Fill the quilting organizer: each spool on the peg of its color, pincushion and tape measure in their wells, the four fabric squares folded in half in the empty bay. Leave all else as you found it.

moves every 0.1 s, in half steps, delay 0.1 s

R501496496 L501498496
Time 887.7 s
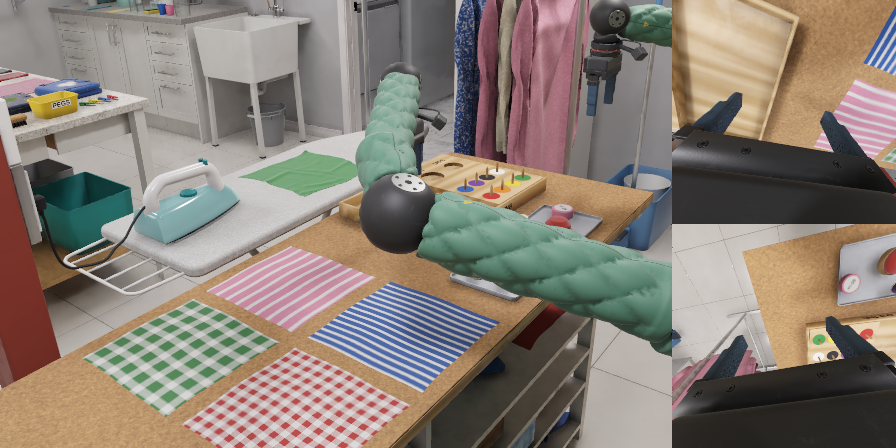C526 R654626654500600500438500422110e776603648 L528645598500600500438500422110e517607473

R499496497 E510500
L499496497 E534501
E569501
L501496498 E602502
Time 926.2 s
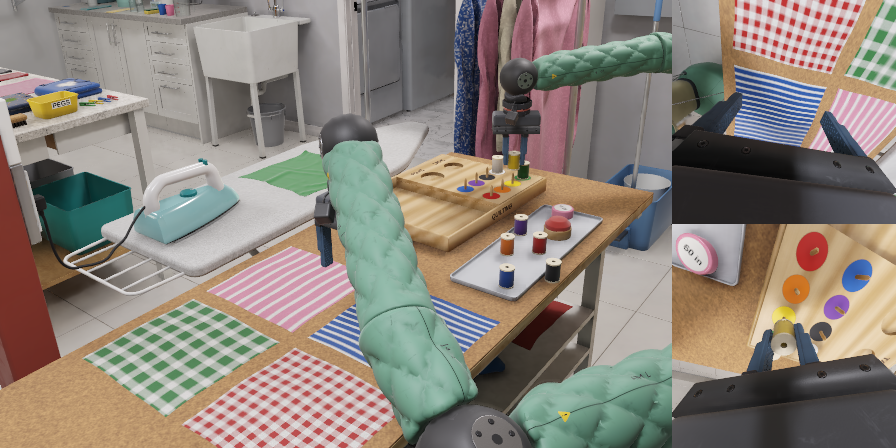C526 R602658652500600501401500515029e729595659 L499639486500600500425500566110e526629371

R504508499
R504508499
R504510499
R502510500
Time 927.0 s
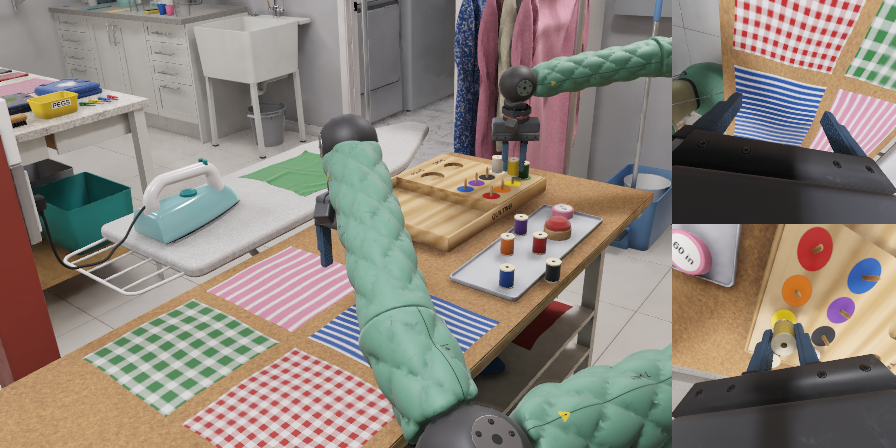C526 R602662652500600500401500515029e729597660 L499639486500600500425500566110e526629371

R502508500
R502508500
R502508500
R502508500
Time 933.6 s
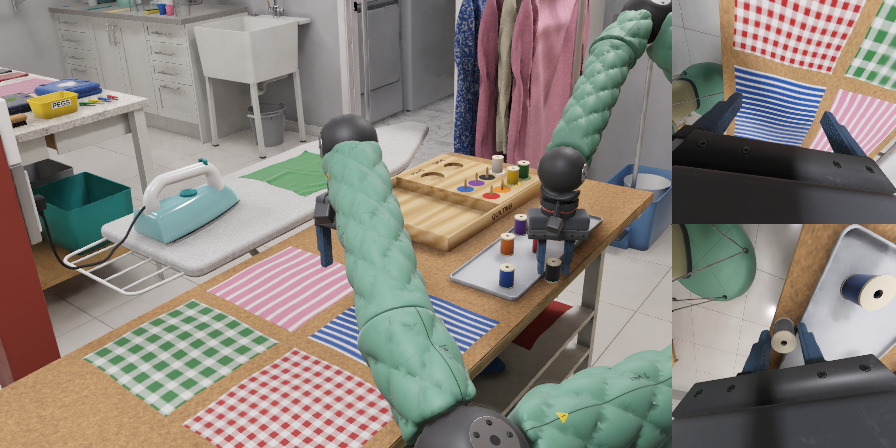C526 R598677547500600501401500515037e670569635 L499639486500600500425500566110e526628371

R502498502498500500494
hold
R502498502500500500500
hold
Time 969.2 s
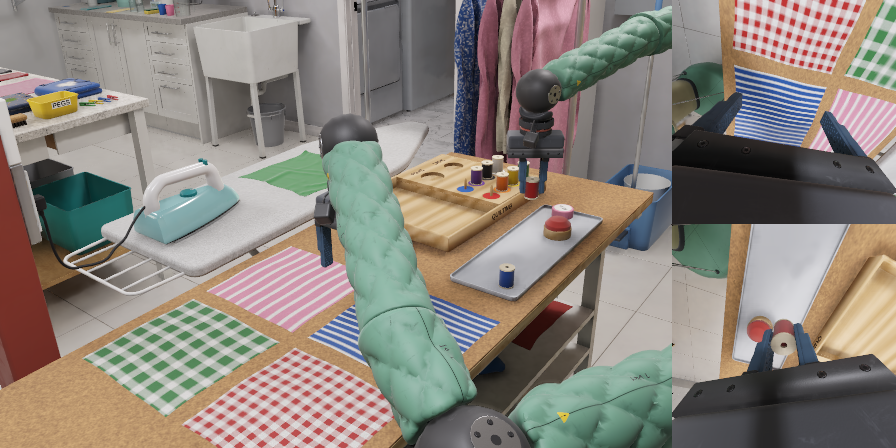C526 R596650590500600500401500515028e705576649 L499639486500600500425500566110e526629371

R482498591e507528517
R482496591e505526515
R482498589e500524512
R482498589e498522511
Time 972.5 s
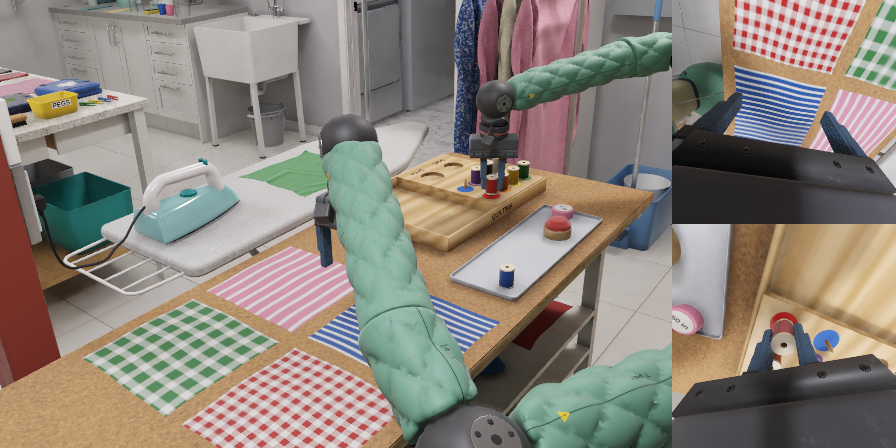C526 R585666634500600500401500515028e709593658 L499639486500600500425500566110e526629371

R502506500
R504506499
R504504499
hold
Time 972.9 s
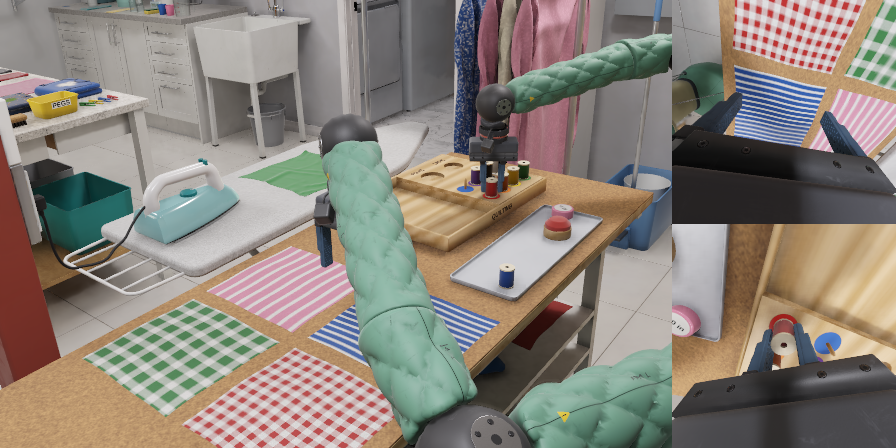C526 R585668634500600501401500515028e708593659 L499639486500600500425500566110e526629371

hold
R502498500500500500526
hold
hold
hold
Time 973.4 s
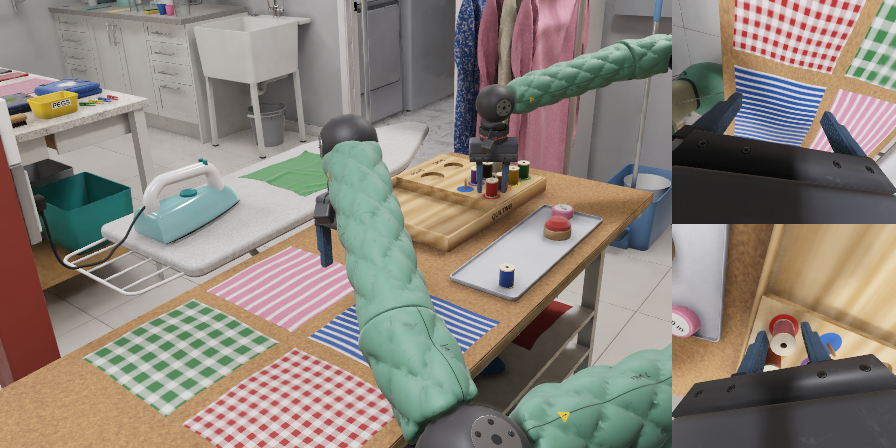C526 R585668634500600501401500515054e708594659 L499639486500600500425500566110e526629371

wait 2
R502490500
R502480500
R502464500
R504450499e495484493
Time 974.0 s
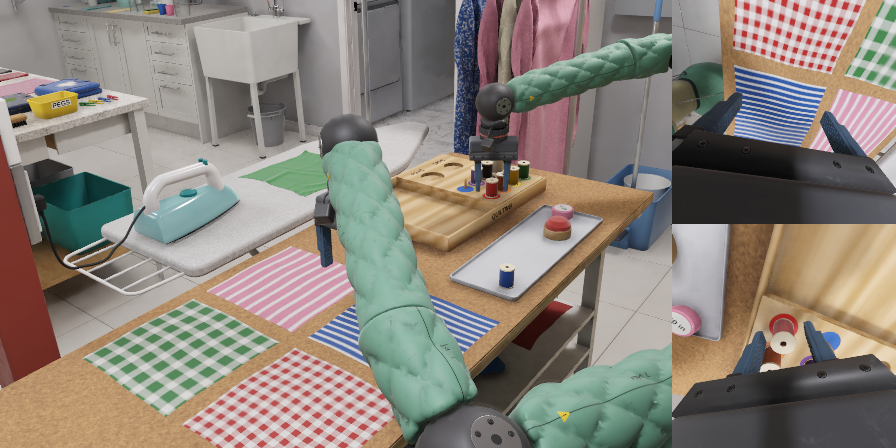C526 R585667634500600501401500515054e708593658 L499639486500600500425500566110e526629371

R502436491e492476489
R500432478e487472486
R495448452e475474486
R493474428e465478486
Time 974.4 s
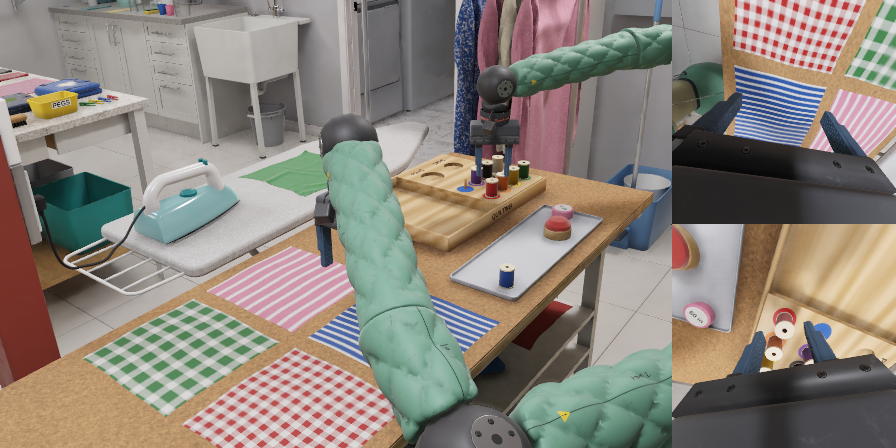C526 R585655632500600501401500515054e709588656 L499639486500600500425500566110e526629371

R490492412e457480486
R492500410e455484486
R491500408e448484485
R493500408e448482483
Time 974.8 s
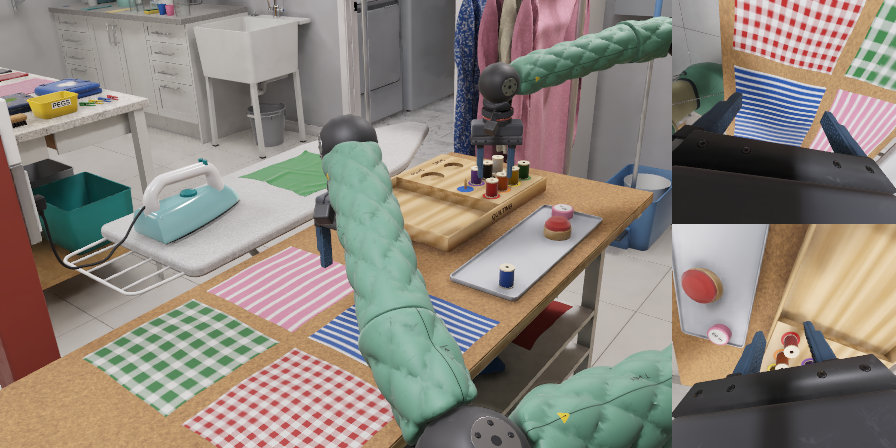C526 R583653616500600501401500515054e703583653 L498639486500600500425500566110e526629371

R492500410e448482483
R492502410e445482480
R492500410e441482478
R492500410e441484476
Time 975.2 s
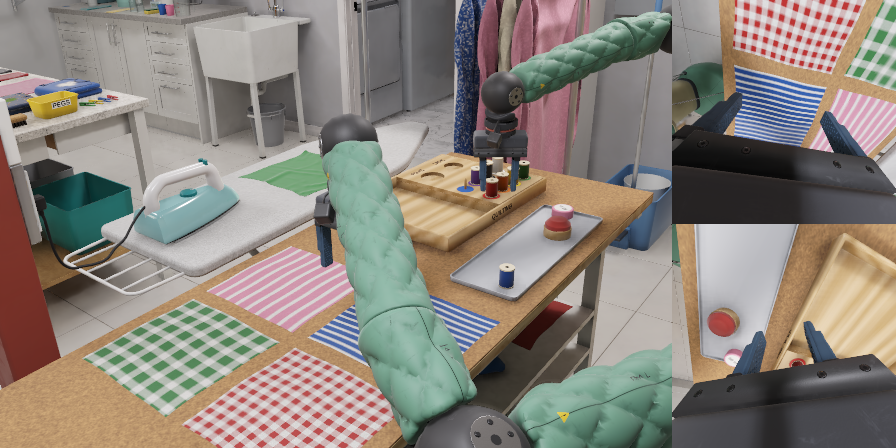C526 R581653597500600501401500515054e694578649 L499639486500600500425500566110e526629371

R492500410e440484474
R491502408e438484471
R491498408e435482469
R492498410e437482467
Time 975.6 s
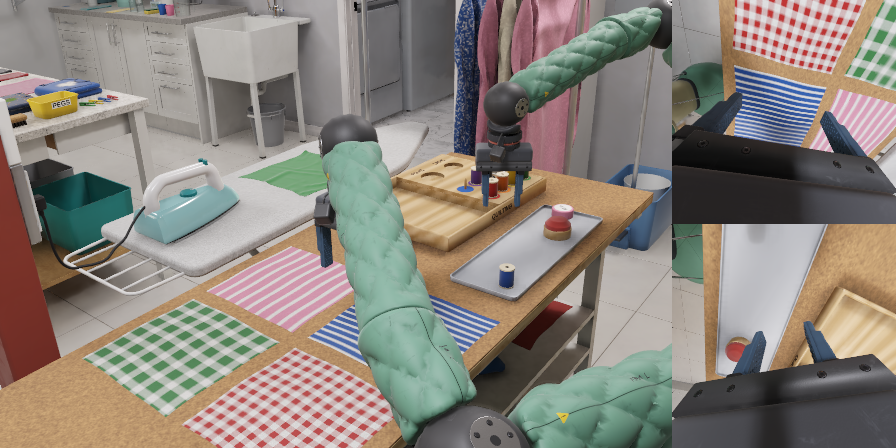C526 R578654579500600501401500515054e684573643 L499639486500600500425500566110e526629371

R492500412e437484465
R492502410e434486461
R492502410e432486460
R492508412e432490460
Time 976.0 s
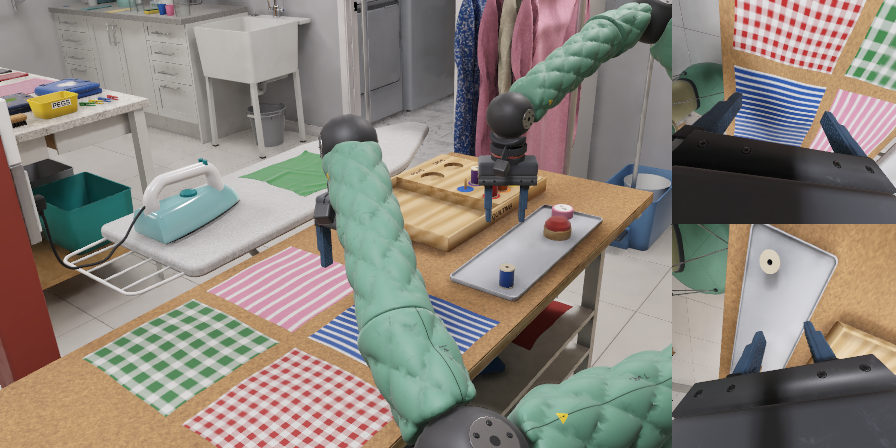C526 R576654560500600501401500515054e672569636 L499639486500600500425500566110e526629371

R493526420e430498462
R494548436e433510470
R497566462e442524484
R501574484e450532495
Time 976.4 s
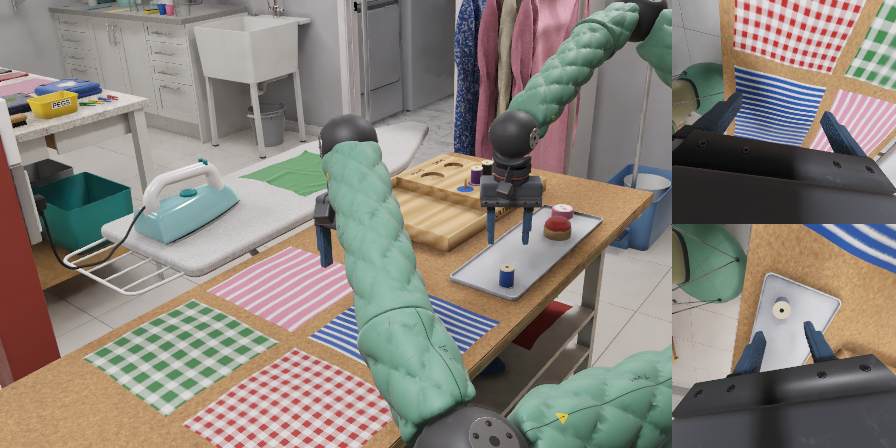C526 R574660544500600501401500515054e660566628 L498639486500600500425500566110e526628371

R504568497e462534503
R502554502e470530503
R502538500e476524502
R502524500
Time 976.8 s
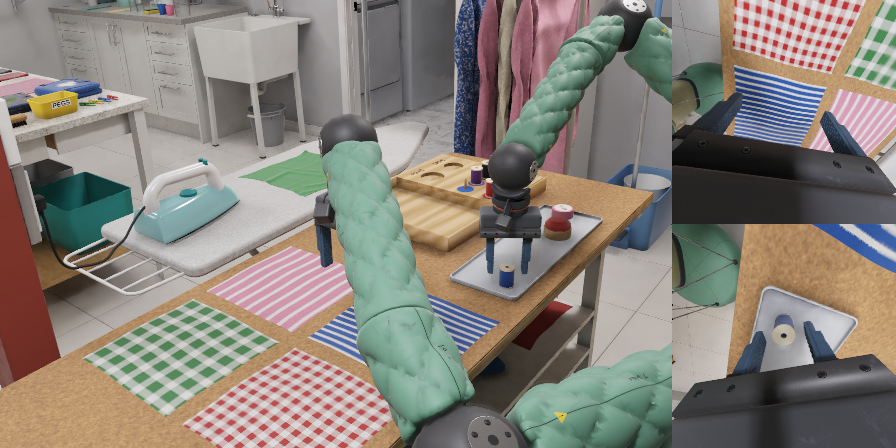C526 R574674542500600500401500515054e654571627 L499639486500600500425500566110e526628372

hold
R504502499
hold
hold
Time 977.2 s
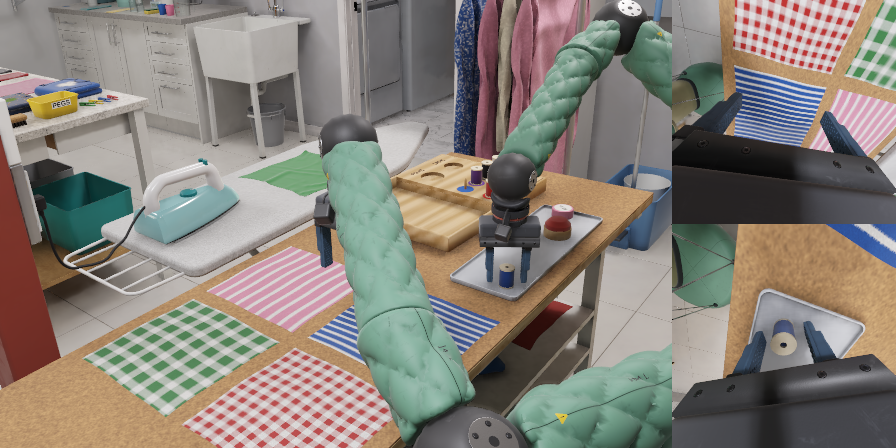C526 R574678542500600501401500515054e652572627 L499639486500600500425500566110e526628371

R502496500500500500494
hold
hold
R502498502500500502494
hold
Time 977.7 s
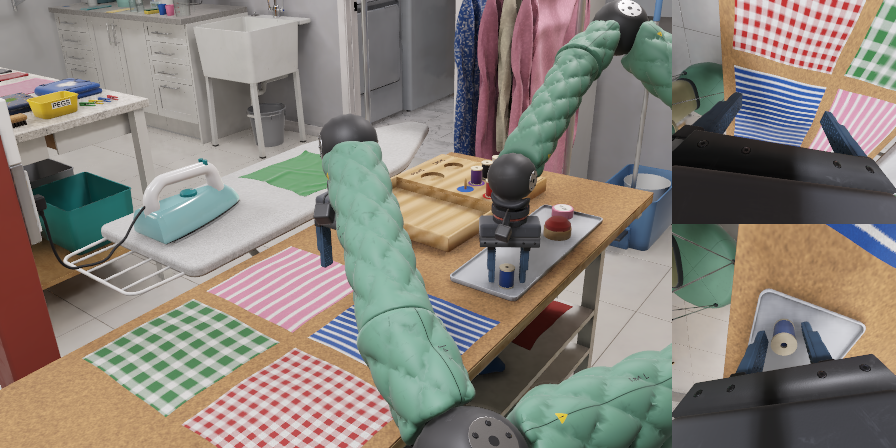C526 R574677542500600501401500515048e652572627 L499639486500600500425500566110e526628371

R502496502500500500494
R502496500
R502498500500500500494
hold
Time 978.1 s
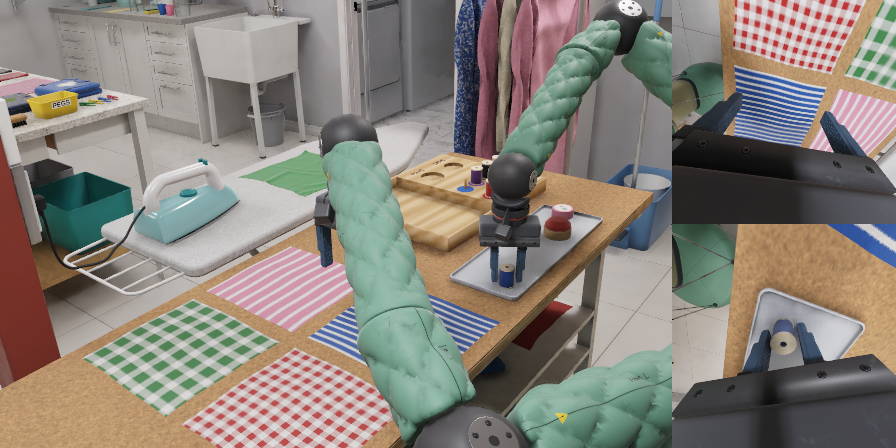C526 R573677542500600501401500515036e652572627 L499639486500600500425500566110e526628371

R504498499498500500494
hold
R502496502500500500494
hold
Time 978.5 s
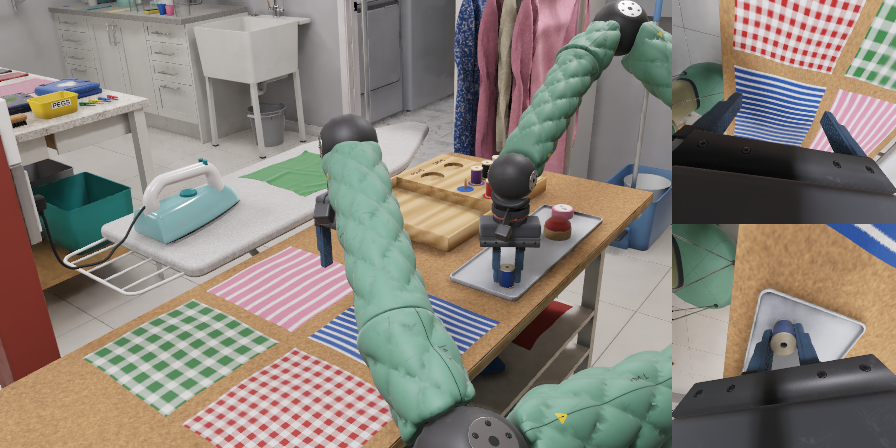C526 R574677542500600500401500515029e652573628 L499639486500600500425500566110e526628371

R502498500
hold
hold
hold
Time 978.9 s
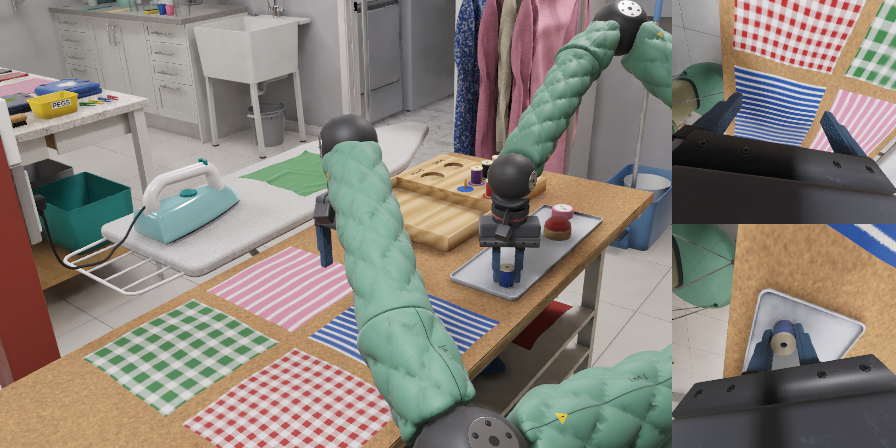C526 R573677542500600500401500515029e652573628 L499639486500600500425500566110e526628371

R502488500
R502478500
R504462499
R504450501
R502434502e515480495
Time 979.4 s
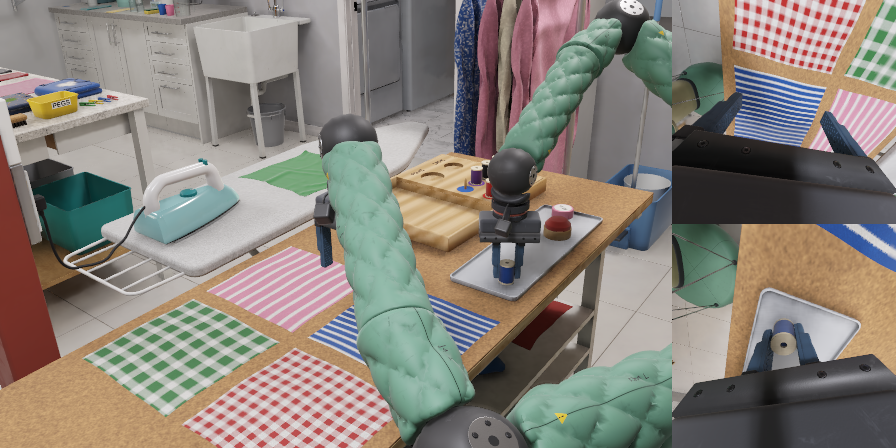C526 R573674542500600500401500515029e654572628 L498639486500600500425500566110e526628371

R502424502e519476494
R502416512e527480501
R501418528e532488510
R502436553e537500524
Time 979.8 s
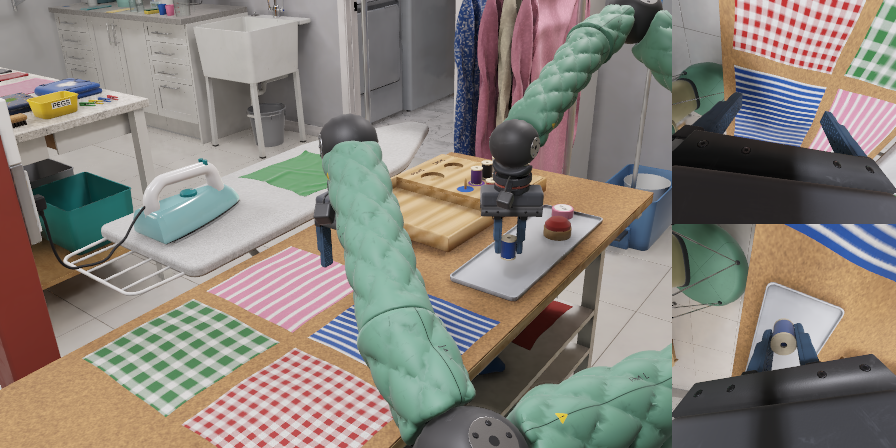C526 R573659543500600500401500515029e660566627 L499639486500600500425500566110e526628371

R502458575e541512533
R502480587e537524538
R501492591e536528538
R501496593e533530537
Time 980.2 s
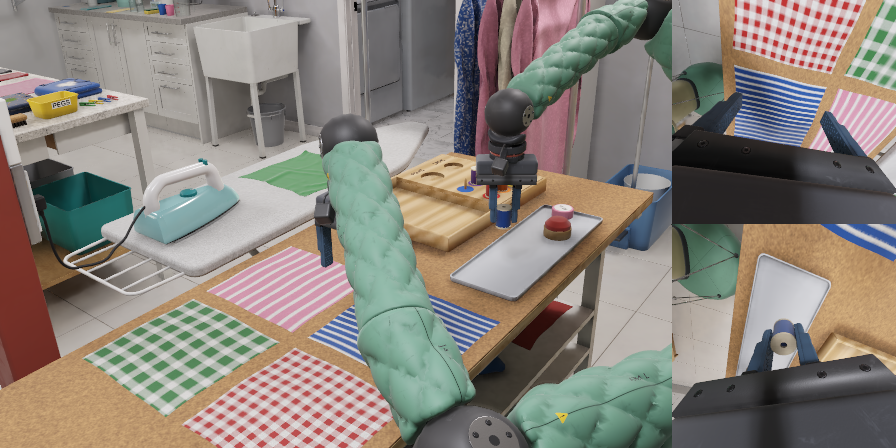C526 R573650554500600500401500515029e670567633 L499639486500600500425500566110e526629372

R502498589e531528535
R502498589e531528533
R501496591e528528529
R501496591e527530527
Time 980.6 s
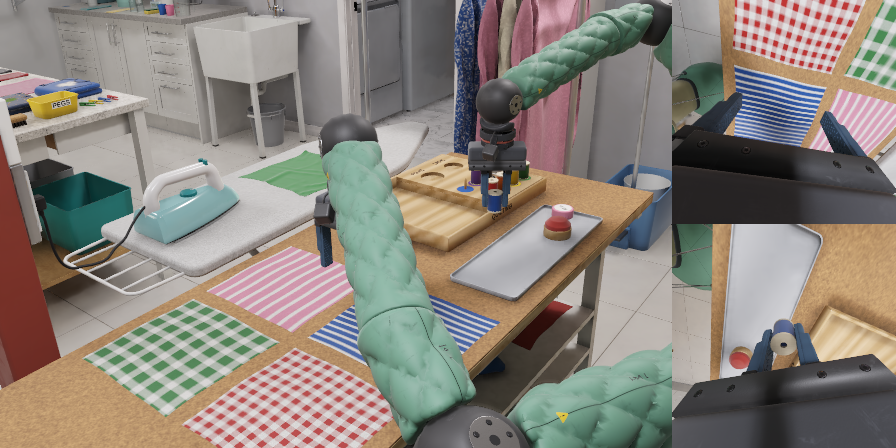C526 R573650575500600500401500515029e679572641 L499639486500600500425500566110e526628371

R500498589e525528526
R501498591e523528524
R501498591e520528523
R501496591e520528523
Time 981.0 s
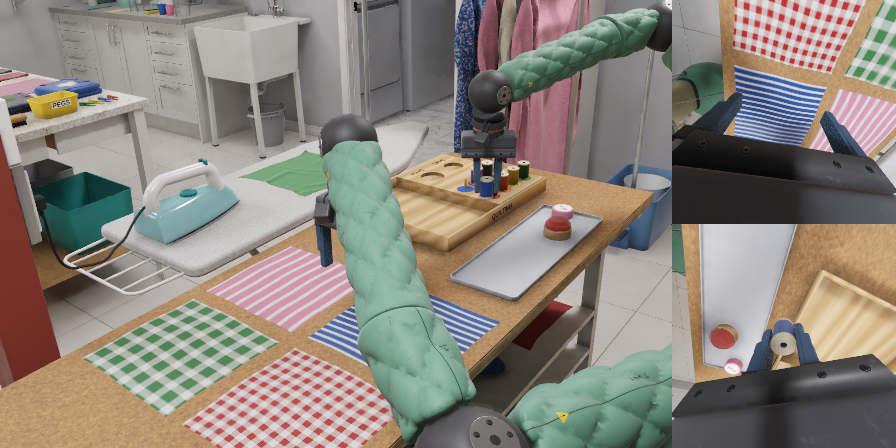C526 R573650593500600500401500515029e687577646 L499639486500600500425500566110e526629371

R503496591e518526519
R503496591e515524517
R502498589e511524516
R500496589e509524515
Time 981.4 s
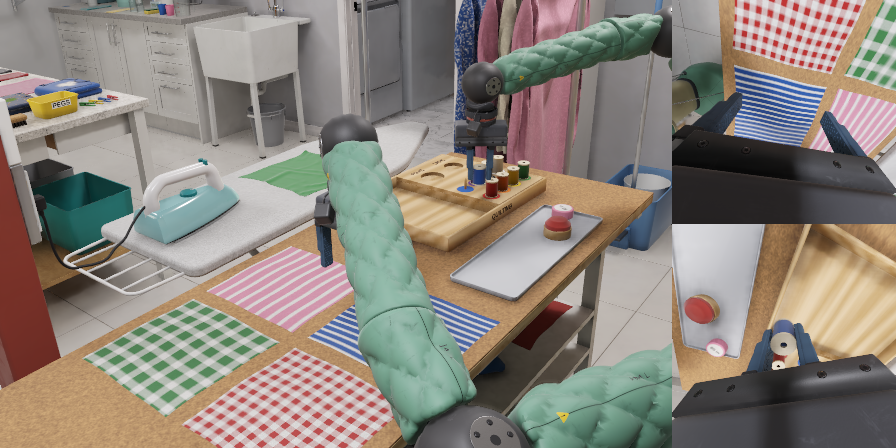C526 R572650612500600500401500515029e693581650 L499639486500600500425500566110e526629371

R501498591e506524513
R501498593e505524513
R500498589e500522512
R502502587e498522511
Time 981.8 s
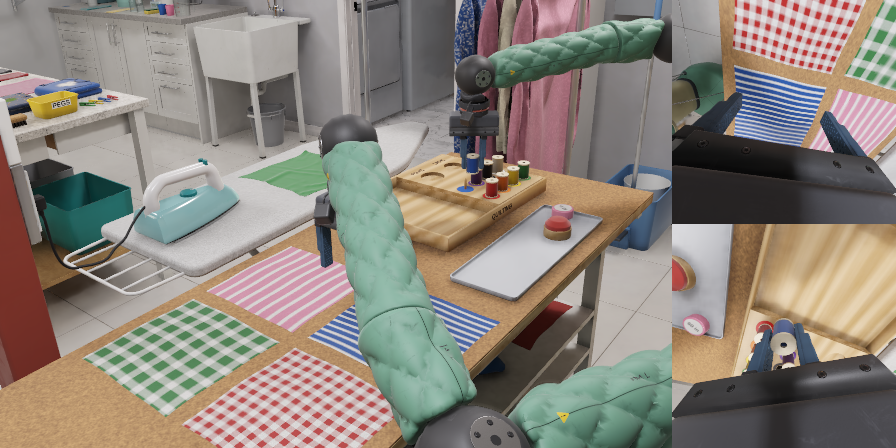C526 R572650628500600500401500515029e697585653 L499639486500600500425500566110e526629371

R502510577e496524509
R502522553e489524508
R501534526e485524509
R501534508e485518507
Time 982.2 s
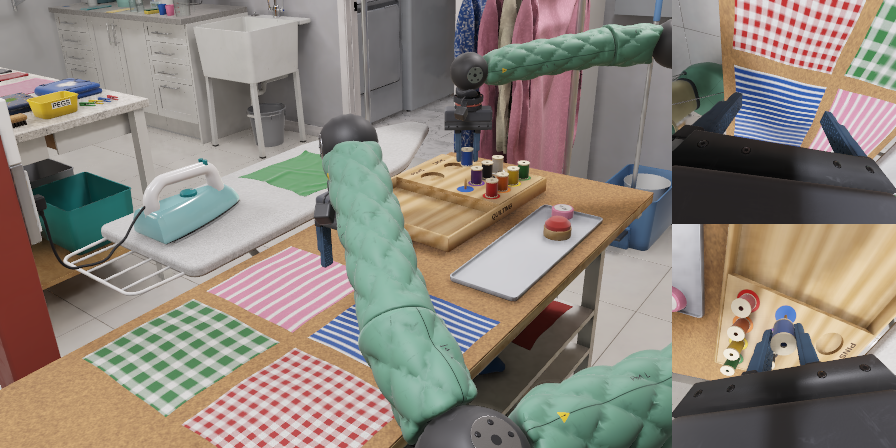C526 R572652646500600500401500515029e698589655 L499639486500600500425500566110e526629371

R504524501
R504510499
hold
hold
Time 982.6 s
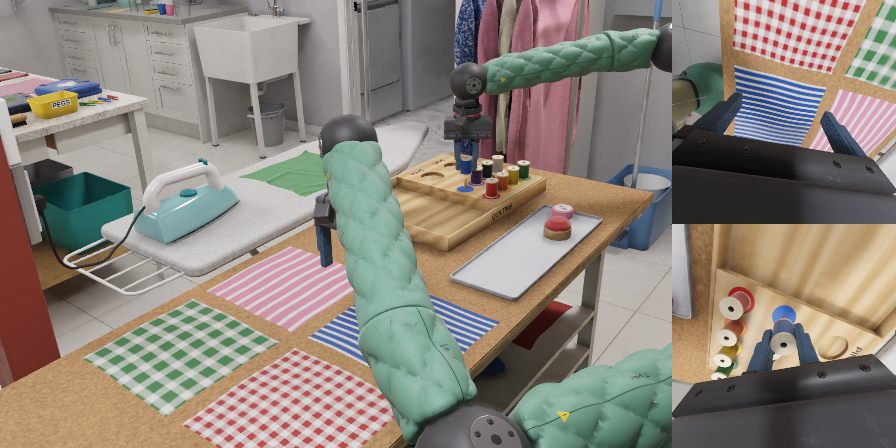C526 R572658647500600500401500515029e698591656 L499639486500600500425500566110e526628371

hold
R502500502
R504502501
R504506501
R502506500
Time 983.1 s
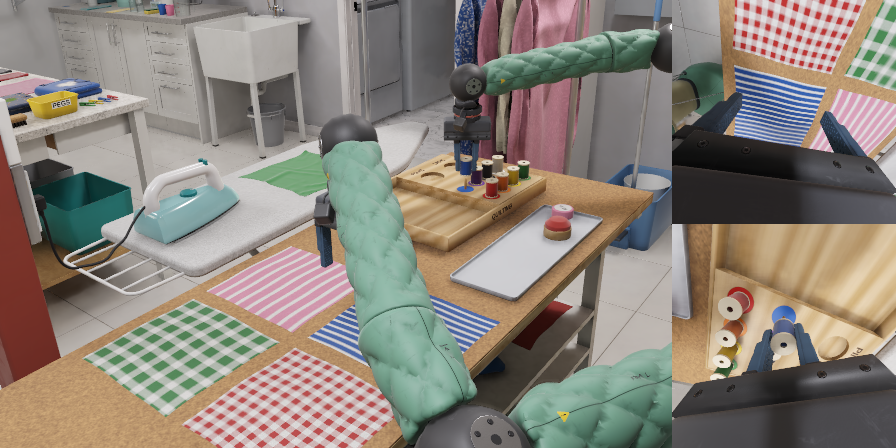C526 R572659647500600500401500515029e698591656 L499639486500600500425500566110e526628371

R502508500
R502508500
R504508501
R504508501
